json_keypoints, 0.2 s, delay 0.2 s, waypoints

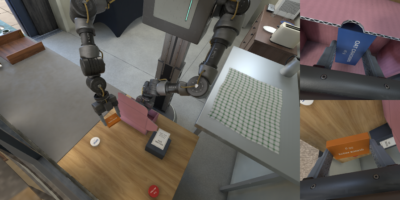R 629 -26 217, 14 43 -89, -95 31 0, 73. L 439 36 58, 46 -1 -89, 4 100 1, 50. Base. Camera 901 270 895, -57 -23 -79, -50 86 11
{"right": {"points": [612.2, -78.2, 323.5, 673.1, -40.5, 216.6, 584.8, -12.0, 216.6]}, "left": {"points": [384.0, 37.0, 165.2, 440.0, 70.4, 58.5, 437.3, 0.7, 58.1]}, "base": [0.0, 0.0, 0.000]}

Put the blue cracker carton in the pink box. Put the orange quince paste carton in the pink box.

{"right": {"points": [612.9, -78.1, 323.4, 672.6, -39.9, 216.4, 586.0, -12.3, 216.6]}, "left": {"points": [384.4, 38.4, 129.3, 440.2, 69.4, 22.2, 437.1, 1.7, 22.4]}, "base": [0.7, 0.0, 0.000]}
